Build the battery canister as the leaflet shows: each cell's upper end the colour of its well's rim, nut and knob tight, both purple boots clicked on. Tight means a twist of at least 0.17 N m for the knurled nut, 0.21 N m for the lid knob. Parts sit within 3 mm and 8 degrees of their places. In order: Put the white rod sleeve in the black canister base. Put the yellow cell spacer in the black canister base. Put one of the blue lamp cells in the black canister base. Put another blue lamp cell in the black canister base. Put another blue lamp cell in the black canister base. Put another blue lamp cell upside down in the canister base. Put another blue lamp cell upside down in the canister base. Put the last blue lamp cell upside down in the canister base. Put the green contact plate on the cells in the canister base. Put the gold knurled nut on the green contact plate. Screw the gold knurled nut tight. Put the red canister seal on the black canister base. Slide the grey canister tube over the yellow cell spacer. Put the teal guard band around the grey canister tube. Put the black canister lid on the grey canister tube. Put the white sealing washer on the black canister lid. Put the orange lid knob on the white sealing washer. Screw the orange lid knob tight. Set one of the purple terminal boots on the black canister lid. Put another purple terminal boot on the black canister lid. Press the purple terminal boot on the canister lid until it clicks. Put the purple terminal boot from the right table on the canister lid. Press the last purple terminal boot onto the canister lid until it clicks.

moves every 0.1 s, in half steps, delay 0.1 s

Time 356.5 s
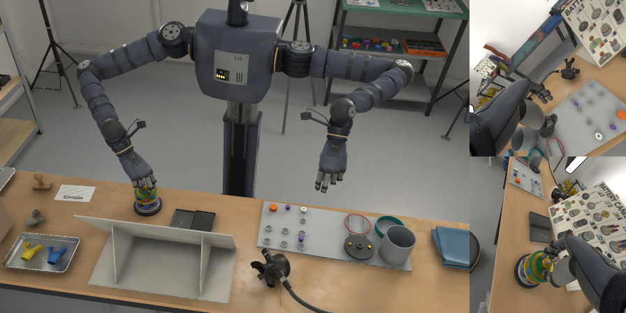C541 R431755498500600500577500436023t508529623i526565625m505568625r491540560l479539554e375697581 L572721472500600500527500596031t515476625i524430626m506430625r490460566l479461559e639672550

Rt505498500i498503500m501499500l500500502
Rt503500500i499500500r499501503l500500502
Rt502500500r500500502
Rr500500502l500500502
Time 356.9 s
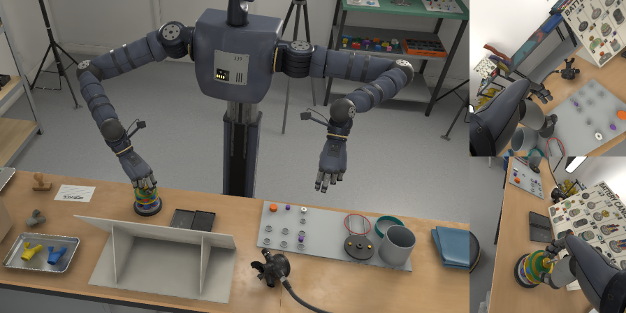C541 R431755498500600500577500436031t514524624i524570625m506570625r490540564l478539557e375697581 L572721472500600500527500596031t515476625i524430626m506430625r490460566l479461559e639672550

hold
hold
Rl501500501 L518520502500510500500t500506500i500494500m500495500
L535540503500522500500t500514500i500486500m500486500
L548552505500530500500t500522500i500479500m500479500
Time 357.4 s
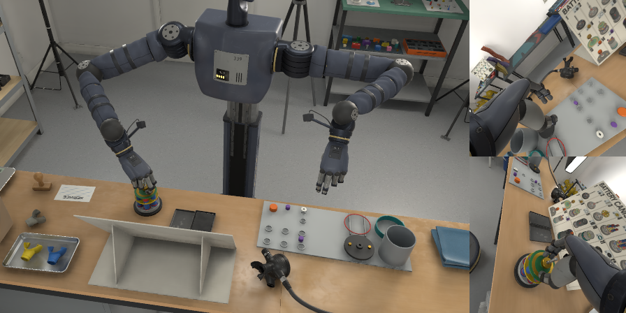C541 R431755498500600500577500436031t514524624i524570625m506570625r490540566l479539559e375697581 L575724473500600500532500595036t515479625i524427626m506427625r490460566l479461559e639672552

L555558507500534500500t500526500i500475500m500475500
L558562507500536500500t500522499i500480499m500478500
L558562507500536500500
L559560509500536500500i500495499
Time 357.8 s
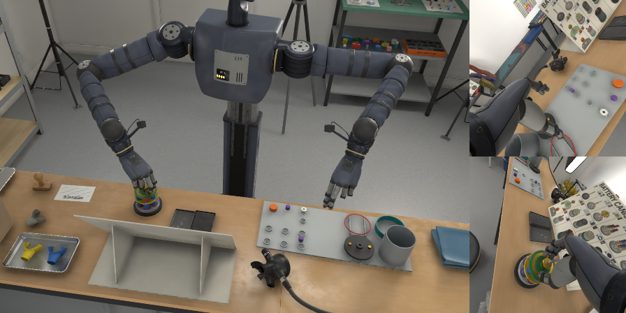C541 R431755498500600500577500436031t514524624i524570625m506570625r490540566l479539559e375697581 L587737474500600500556500583094t515508624i524399626m506399626r490460566l479461559e641671559

L560560510500536500500
L560560510500536500500
L560560510500536500500
L560560510500536500500
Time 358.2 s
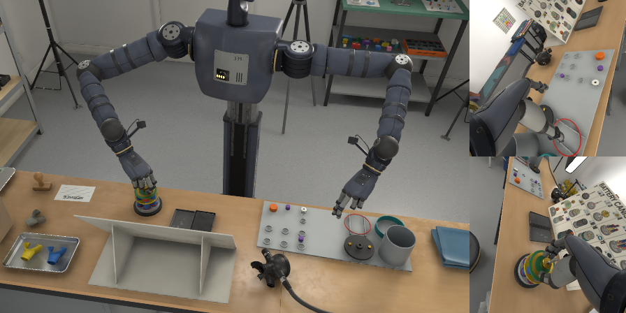C541 R431755498500600500577500436031t514524624i524570625m506570625r490540566l479539559e375697581 L600750476500600501576499565096t515510624i524395625m506395625r490460566l479461559e641671559

L558560510499536499500
L548548508497530500500
L536534508500522500500
L521518505500512500500
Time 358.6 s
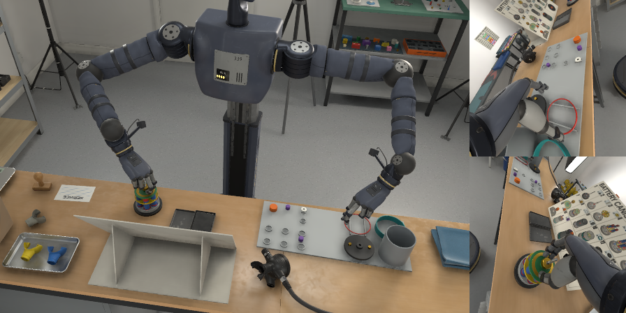C541 R431755498500600500577500436031t514524624i524570625m506570625r490540566l479539559e375697581 L612762478500600500589500545096t515510624i524396625m506395625r490460566l479461559e640673554

hold
L499500501
hold
hold
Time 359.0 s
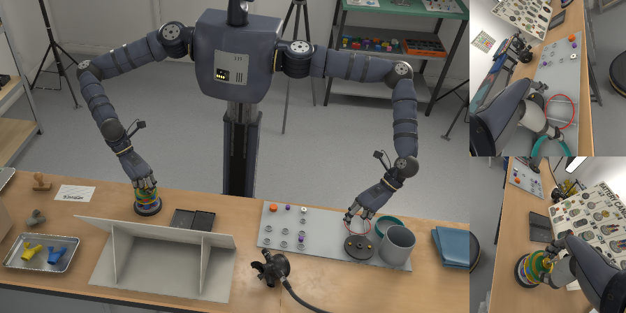C541 R431755498500600500577500436031t514524624i524570625m506570625r490540566l479539559e375697581 L613764479500600500591500542096t515510624i524396625m506395625r490460566l479461559e640673552

hold
L500522500
L499542501501502499500
L497546500
L499540499t500494501i500504501m500504500
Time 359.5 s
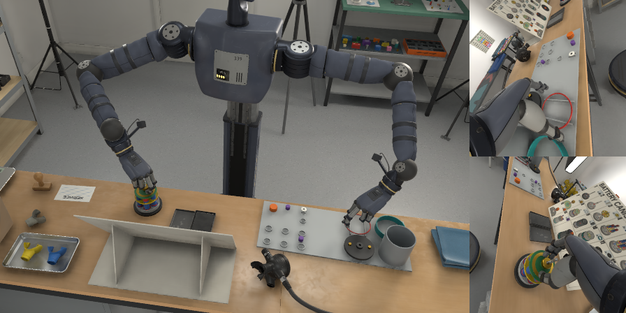C541 R431755498500600500577500436031t514524624i524570625m506570625r490540566l479539559e375697581 L613768479500600501591500542096t515510624i524396625m506395625r490460566l479461559e639674549

L500526500t500493501i500505501
L499512501t500494500i500505500m500505500
L500504503499500499500t499496500i500504500m500505500
L501504501t499496500i500504500m500505500
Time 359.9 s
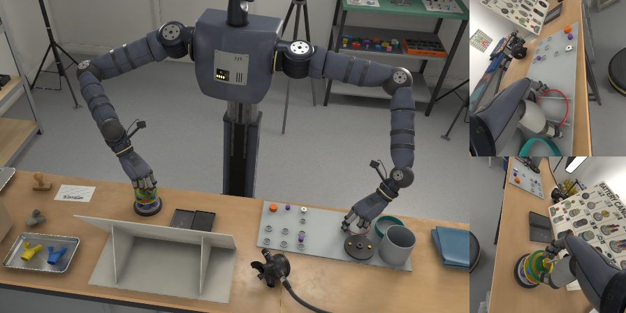C541 R431755498500600500577500436031t514524624i524570625m506570625r490540566l479539559e375697581 L613774478500600500591500542089t516504625i524401626m506399625r490460566l479461559e637676545

Lt500501500i500499500m500506500
hold
Lm500506500
Lm500506501
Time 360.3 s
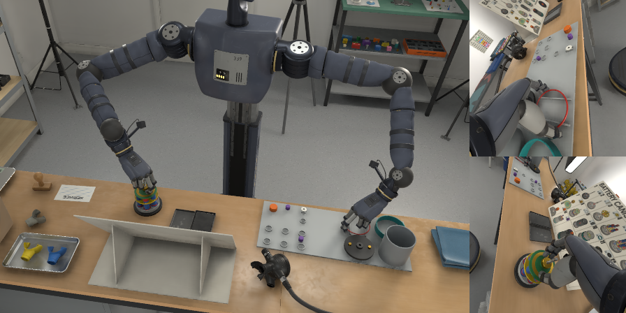C541 R431755498500600500577500436031t514524624i524570625m506570625r490540566l479539559e375697581 L613774478500600500591500541089t515504624i524400625m507400625r490460566l479461559e637676545

Lm500506501
Lm500506501
hold
hold
hold
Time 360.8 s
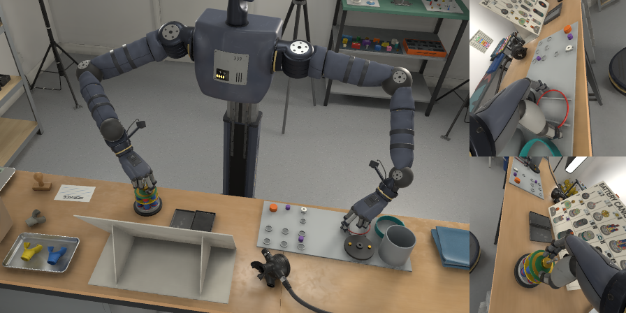C541 R431755498500600500577500436031t514524624i524570625m506570625r490540566l479539559e375697581 L613774478500600500591500541089t515505624i524400625m506402625r490460566l479461559e637676545

hold
Lm500501500
Lt500494501i499503501m500503501r500500499
Lt500489501i499505501m500505500r500500497l500499498
Ll501500497
Lt500492501m500507501r500500497l501500497
Li500505501m500508501r500500497l501499497
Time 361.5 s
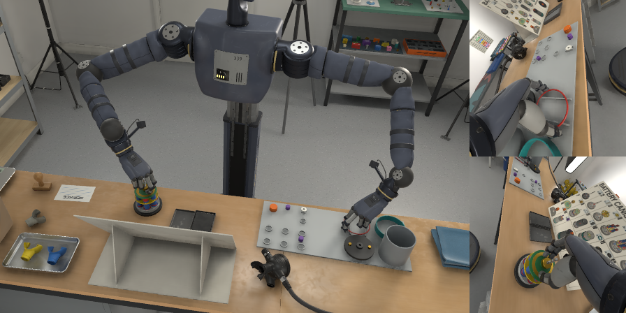C541 R431755498500600500577500436031t514524624i524570625m506570625r490540566l479539559e375697581 L613774478500600500591500541085t515501624i524401626m506401625r490460563l479461557e638676545

R500494500 L501498501m500507501l501500498
R501472499 L494478503r500500497l500500498
R499444501500502500500 L481458503500502500500r500499497l500500498
R481424509500510500500e485460516 L446458505500504500500
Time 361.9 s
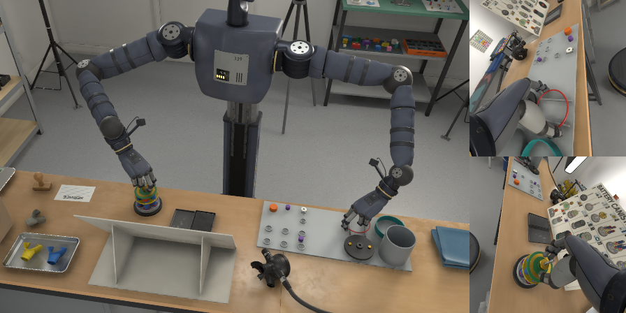C541 R431750498500600500577500436031t514524624i524570625m506570625r490540566l479539559e374696581 L612771479501600500591499541085t515503625i524402626m506403625r490460560l479461554e638675547

R458418516500518500500 L410472511500508500500
R435438523500526500500 L393478510500510500500t500491501r500499498l500499498
R419464529500532500500 L393480510500508500500
R413478532500536500500 L395482511501508501500
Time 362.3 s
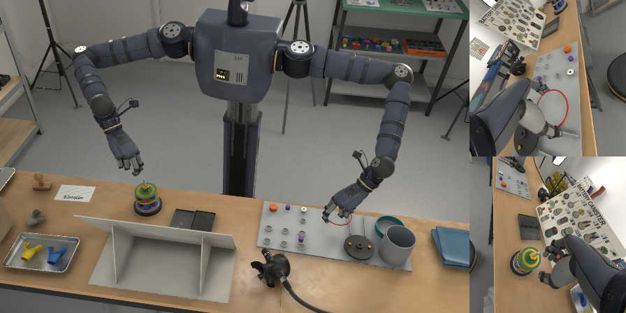C541 R420735502500600500565500424031t514524624i524570625m506570625r490540566l479539559e371687589 L592765481501600500593499536085t515503624i524402626m506403625r490459558l479460552e639674549

R413480532500538500500 L395482511501508501500r500499499l500499499
R413482535501536501500 L396482510500508500500
R412482536501536501500 L396482510500508500500e485504457
R409482539500536500500 L395480511501508501500e480500448
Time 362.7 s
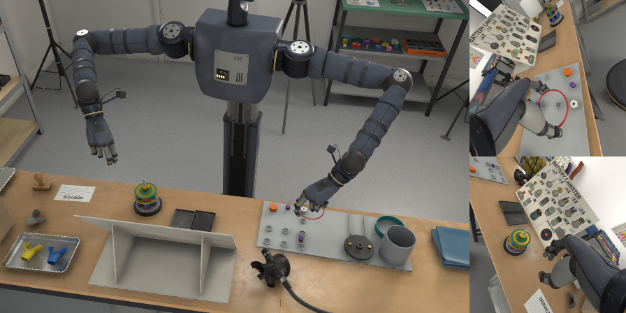C541 R401731510500600500541500409031t514524624i524570625m506570625r490540566l479539559e369680606 L569761483501600500595499530085t515503624i524402626m506403625r490458556l478459551e637675543

R409480539500536500500 L395480511500510503500e474498440
R408482542500538500500 L396482510499510501500e468500437
R408480542500538500500 L396482510500508500500
R410480543500536500500 L395482511500508500500
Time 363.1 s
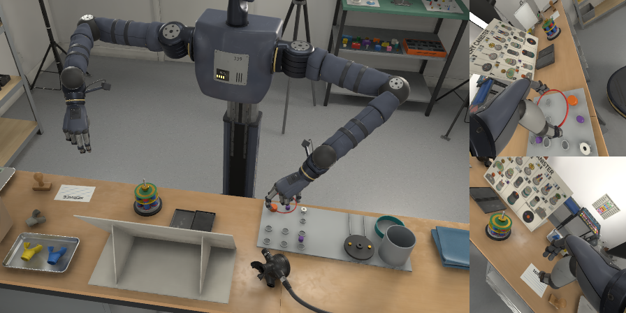C541 R380727519500600500513500401031t514524624i524570625m506570625r490540566l479539559e370672620 L546757486501600500597499523085t515503624i524402626m506403625r490458556l478459551e631675530

R408482544501536501500 L395482511500508500500
R408482544501536501500 L396482510501508501500
R411482542500534500500 L396480510501508501500
R429486534500528500500 L396482510500508500500
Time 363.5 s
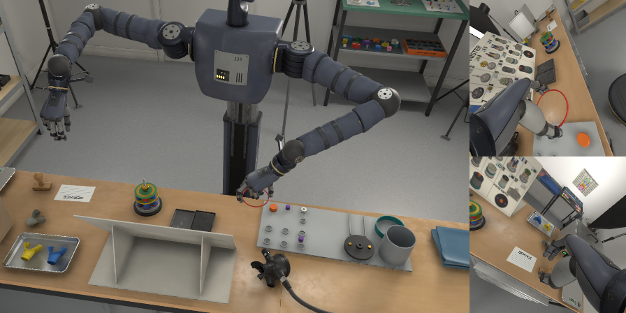C541 R360722529500600500486500401031t514524624i524570625m506570625r490540566l479539559e374665630 L522753488501600501599499516085t515503624i524402626m506403625r490458556l478459551e618676514

R449490524500520500500 L396482510499508501500e420496437
R474494513501510501500 L396482510499508501500e414496443
R493498504e500504503 L396482510500508500500e411496448
L397482511500508500500e406500455
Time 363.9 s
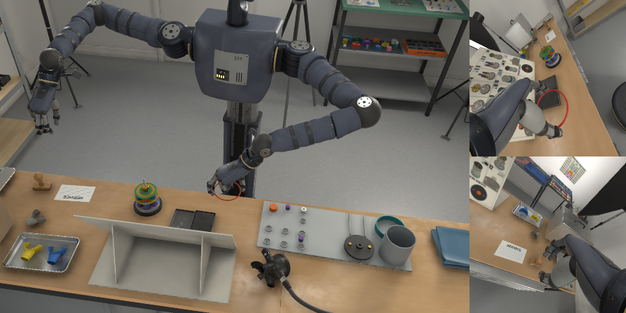C541 R351720534500600500473500404031t514524624i524570625m506570625r490540566l479539559e375662634 L499749491501600500599499510085t515503624i524402626m506403625r490458556l478459551e600675500

L397480511499510501500e404496462
Re500498500 L397480511500510503500
L396480510500508503500
L396482510500508500500
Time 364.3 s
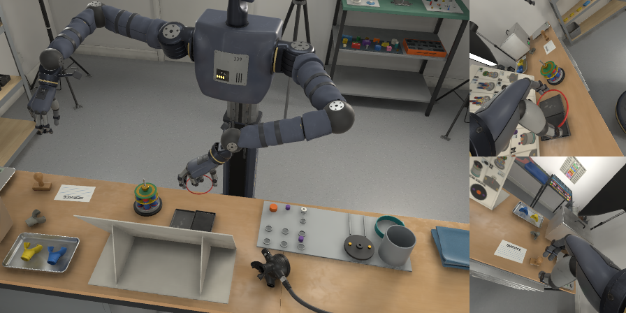C541 R351720533499600500473500404031t514524624i524570625m506570625r490540566l479539559e375664634 L475744493500600501600500503085t515503624i524402626m506403625r490458556l478459551e579674492

L397484511500508500500
L396480510499508501500
L396482510499508501500
L397490511499508501500e397506511
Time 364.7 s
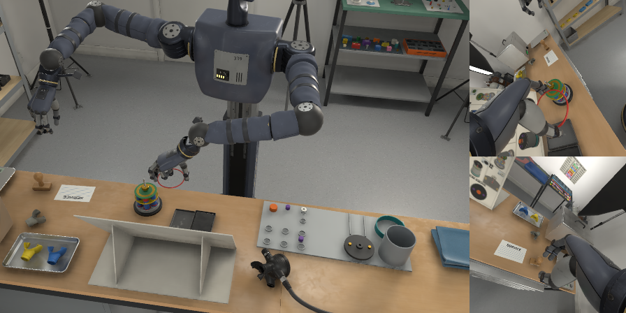C541 R351721533499600501473500404031t514524624i524570625m506570625r490540566l479539559e375664634 L452740496501600501600499497085t515503624i524402626m506403625r490458556l478459551e556675489

Re501500501 L402502510499508501500e404512519
L427540506499506501500e424534520
L459574505e454548517
L484574501500502503500e477546513
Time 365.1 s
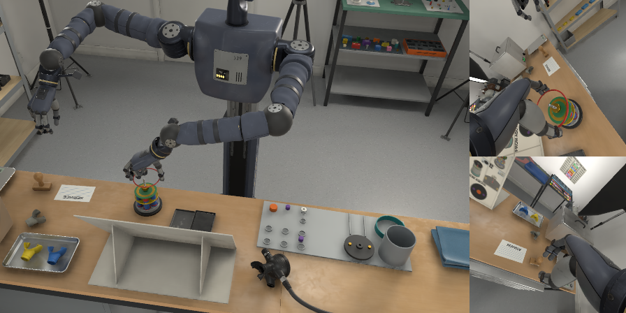C541 R350721534499600500473500404031t514524624i524570625m506570625r490540566l479539559e375663634 L433746498501600500600499491085t515503624i524402626m506403625r490458556l478459551e536679493

L500558497e493532507
L504530499e497516503
Le503506500
hold
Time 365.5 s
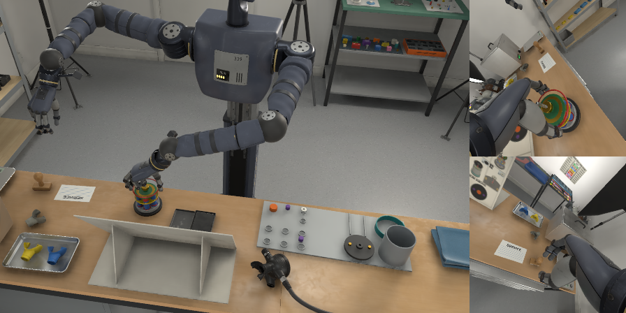C541 R351721533499600501473500404031t514524624i524570625m506570625r490540566l479539559e375664634 L432756498500600501600500490085t515503624i524402626m506403625r490458556l478459551e532686495

hold
hold
hold
hold
L499518496497500500500
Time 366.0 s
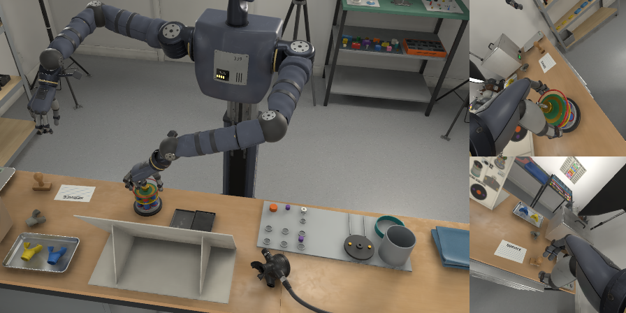C541 R351721533499600500473500404031t514524624i524570625m506570625r490540566l479539559e375664634 L432756498500600500600500491085t515503624i524402626m506403625r490458556l478459551e533686495

L499536493
L502538496497500500500
R500500500 L501530499t500493501i500503500m500504500r500499499
L500516500t500498500i500501500m500501500r500499500
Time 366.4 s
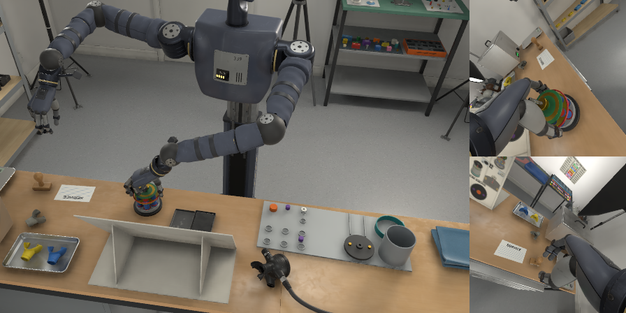C541 R351721533499600500473500404031t514524624i524570625m506570625r490540566l479539559e375664634 L432762497500600498600500491085t515503624i524402626m506403625r490458556l478459551e532690496

Lt500501500i500499500m500499500r500501500
Lt500502500i500498500m500498500r500501500
Lt500503500i500499501m500497500
Lt500504500i500496500m500496500
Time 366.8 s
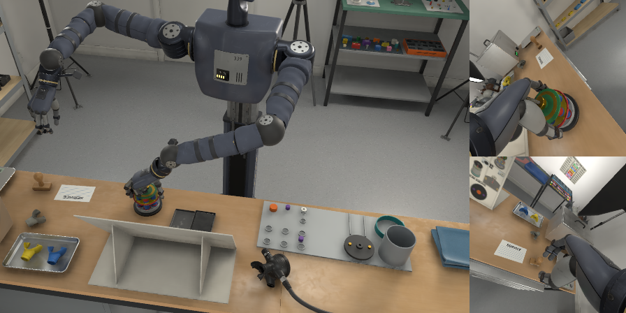C541 R351721534499600500473500404031t514524624i524570625m506570625r490540566l479539559e375664634 L432764497500600498600500491089t515505624i524401626m506401625r490458556l478459551e531691497

Lt500504500i500498500m500496500r500501502l500501501
Lr500501504l501502505
Li500499500l500501504
Lr500501506l500501503
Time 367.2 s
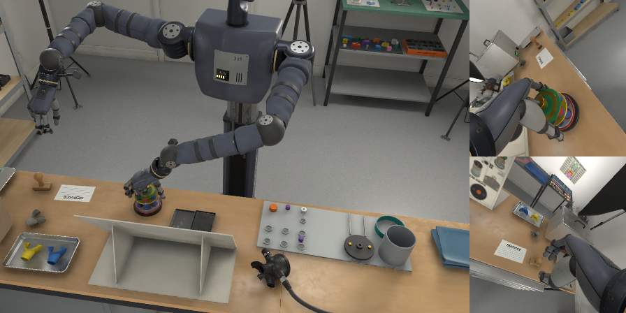C541 R351721534499600500473500404031t514524624i524570625m506570625r490540566l479539559e375664634 L432764497500600498600500491096t515509624i524398626m507397625r491459559l479460554e531691497

Ll500500502
Lr500500504
Li500498499r500500502l501500502
Lr500500502
Ll500500502
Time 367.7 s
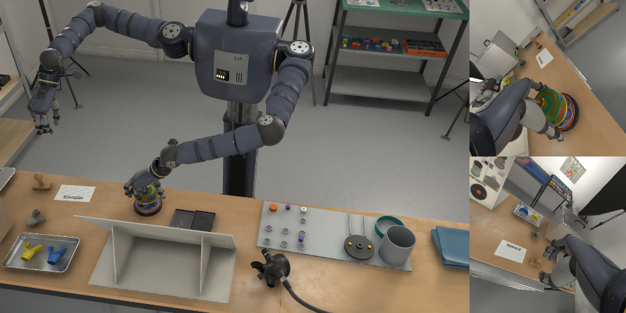C541 R351721534499600500473500404031t514524624i524570625m506570625r490540566l479539559e375664634 L432764497500600498600500491096t515509624i524399626m507397625r491460565l479461557e531691497

L501496499l500500502
L501476499i500496499
L501450499i500495498
L503424500i500496499
